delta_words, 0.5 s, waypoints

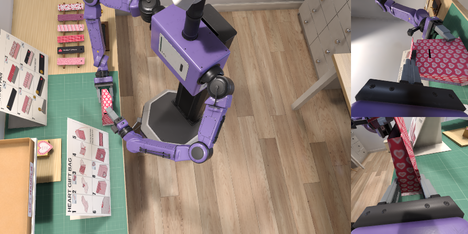R -232 1599 693, 14 41 -90, -99 0 -15, 54. L -197 1481 588, -64 -6 77, -12 99 -2, 0. Base. Camera 1638, 8 93 35, 100 -9 0

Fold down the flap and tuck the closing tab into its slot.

R down 1 away 1 tipaway 0 close 5 L left 1 down 6 tipnear 2 tipleft 17 close 1 B500500500
